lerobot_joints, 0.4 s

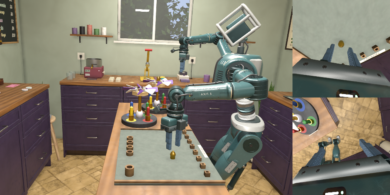R joints -22 128 34 113 -55 83 -141, 383 -291 1139, 0 0 -100, 0 -100 0, 110. L joints 86 99 -93 90 90 -83 -43, 309 606 948, -2 0 -100, -56 -83 1, 42. Torso joints 419. Base. Camera 210 1521 1368, 23 -94 -24, -97 -24 4
{"right_j1.pos": -21.7, "right_j2.pos": 128.2, "right_j3.pos": 34.1, "right_j4.pos": 112.6, "right_j5.pos": -55.0, "right_j6.pos": 82.8, "right_j7.pos": -141.1, "right_grip.pos": 100, "left_j1.pos": 85.7, "left_j2.pos": 98.8, "left_j3.pos": -93.2, "left_j4.pos": 89.7, "left_j5.pos": 90.4, "left_j6.pos": -83.5, "left_j7.pos": -43.4, "left_grip.pos": 39, "t1.pos": 418.6, "forward.pos": 0.0, "left.pos": 0.0, "turn_left.pos": 0.0}

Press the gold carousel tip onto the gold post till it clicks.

{"right_j1.pos": -21.7, "right_j2.pos": 128.2, "right_j3.pos": 34.1, "right_j4.pos": 112.6, "right_j5.pos": -55.0, "right_j6.pos": 82.8, "right_j7.pos": -141.1, "right_grip.pos": 100, "left_j1.pos": 85.2, "left_j2.pos": 98.6, "left_j3.pos": -93.8, "left_j4.pos": 89.7, "left_j5.pos": 90.4, "left_j6.pos": -82.3, "left_j7.pos": -43.5, "left_grip.pos": 39, "t1.pos": 418.5, "forward.pos": 0.0, "left.pos": 0.1, "turn_left.pos": 0.0}
